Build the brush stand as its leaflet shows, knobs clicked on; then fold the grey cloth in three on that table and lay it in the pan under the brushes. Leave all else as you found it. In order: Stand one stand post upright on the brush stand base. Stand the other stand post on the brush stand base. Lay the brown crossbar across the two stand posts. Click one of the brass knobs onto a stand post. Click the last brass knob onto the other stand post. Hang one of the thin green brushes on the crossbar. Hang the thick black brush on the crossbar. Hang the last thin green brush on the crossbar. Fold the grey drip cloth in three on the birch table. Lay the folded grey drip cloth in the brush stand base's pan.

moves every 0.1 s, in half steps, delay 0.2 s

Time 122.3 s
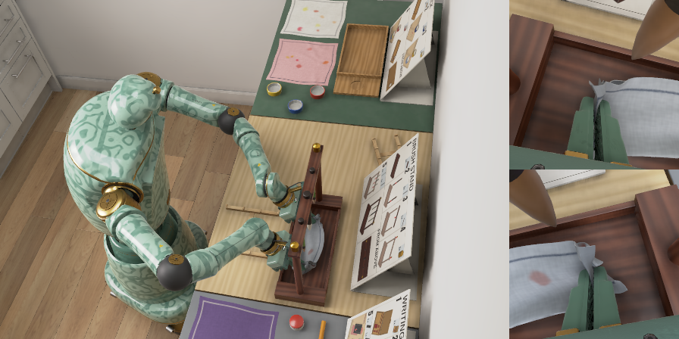C553 R492901449560579486477500403002e411826411 L501902488560579486477500403003e439855562

R504508492 L504510499502500499508
L505508509500500500506
L505504522
L507502533e514500535
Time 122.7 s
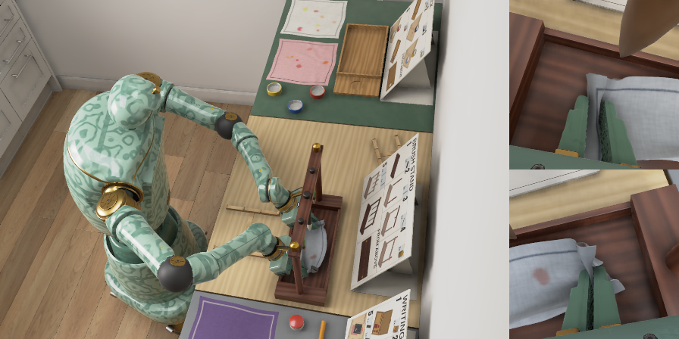C553 R493903446560579486477500403002e411827411 L503904487560579486477500403012e438856560

L510502536e514498538
R497502497500500500510 L511504538e513500534
R499504498500500500507 L505506525
L503508516
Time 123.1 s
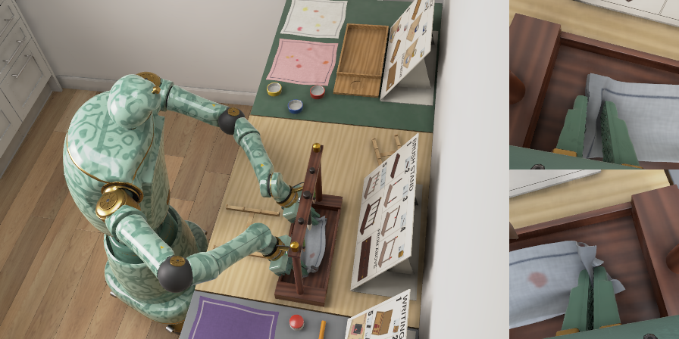C553 R493903447560579486477500403008e411828411 L504905493560579485477500403016e441856567

R499502496
R498502491498500501503
R496502483
R495502475500502500500
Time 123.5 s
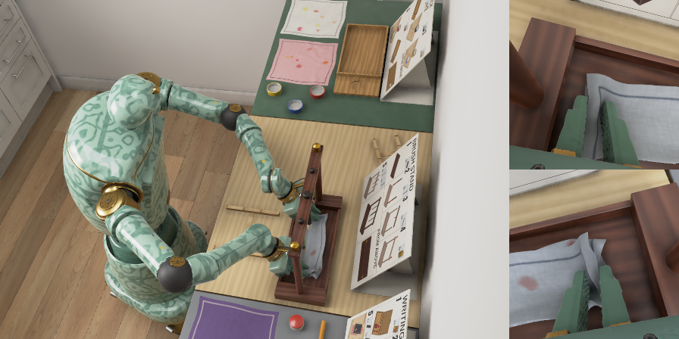C553 R493904446560579486478500403016e410828411 L504905495560579485476499403016e441856569

R494502474
R492500478 L501506507
R488488486498500501500e479502484 L495494510
R481472496498500501506e475498482 L485476510503500500505
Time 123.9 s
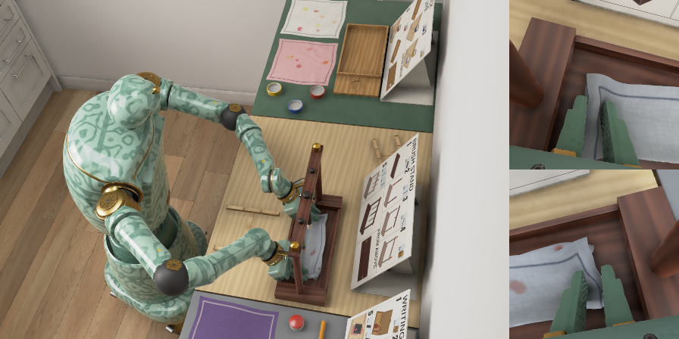C553 R492903441560579486477501403016e407828408 L504905495560579485477499403016e441856569

R461452504e464484478 L465452511500500500500
R441438511500500500520 L443436514500500500520
R423432518501500504500 L425430519501500504500
R412436519502500509529 L411434525503500510534
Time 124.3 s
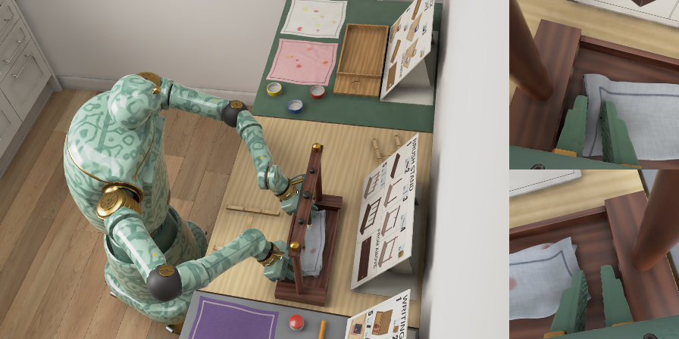C553 R484895441560579486477500403021e400826404 L498896498560579485477500403015e443852575

R406440519504500517500 L407436529505500519500
R404442516506500526510e450490482 L404438532506500526527e512446524
R415452514506500526500e460494487 L417448528506500526500
R435464513505500522500e476496494 L436462523507500523500
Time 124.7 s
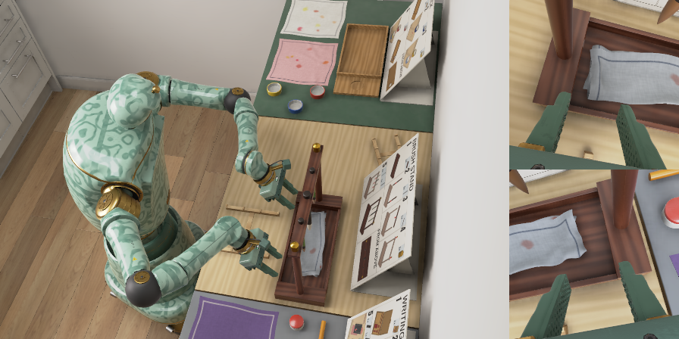C553 R467883445553584488477500403060e388822399 L481885503553584487476499403060e446845582

R462480508502500514500e490494498 L462478514
R484492503501500507500e500494503
hold
hold
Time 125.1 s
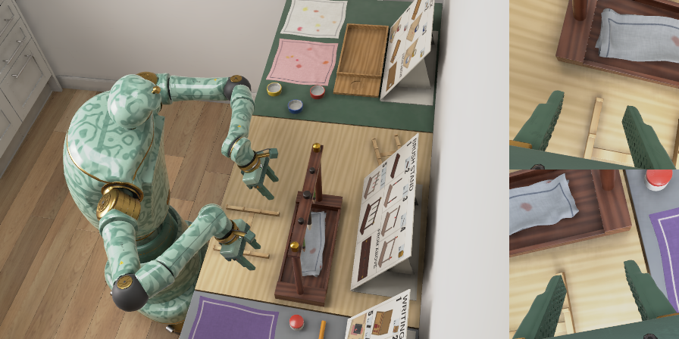C553 R456877447542590490477500403060e384822398 L470878507542590489476500403060e446838584

L498496501501500502500
hold
R500500500
hold
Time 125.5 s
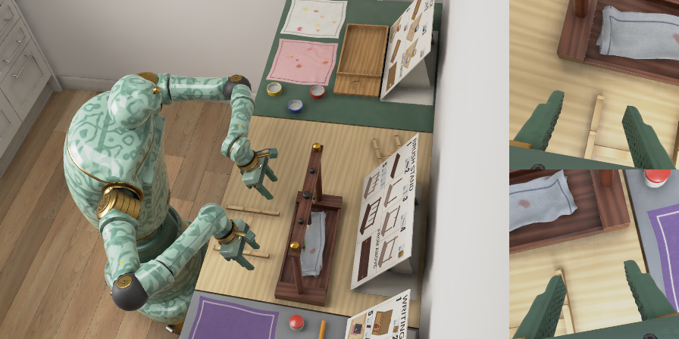C553 R456877446541591490477500403060e384822398 L470878507541591490477500403060e446838584

hold
hold
hold
hold
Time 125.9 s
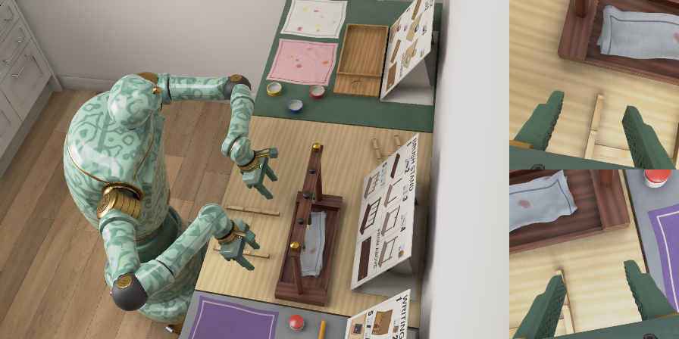C553 R456877446541591490477500403060e384822398 L470878507541591490477500403060e446838584

hold
hold
hold
hold
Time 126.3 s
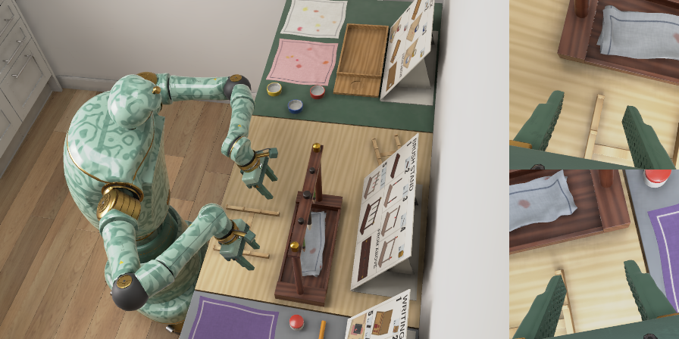C553 R456877446541591490477500403060e384822398 L470878507541591490477500403060e446838584

hold
hold
hold
hold
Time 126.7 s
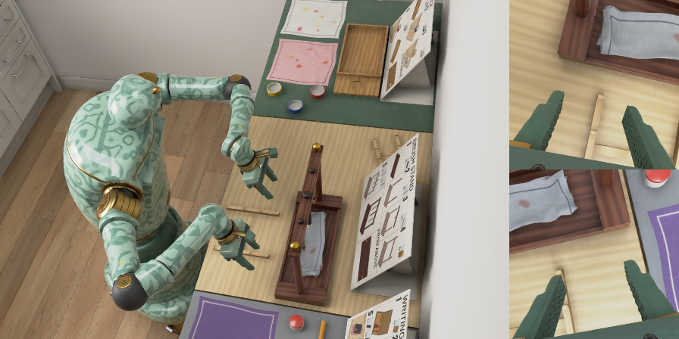C553 R456877446541591490477500403060e384822398 L470878507541591490477500403060e446838584

done
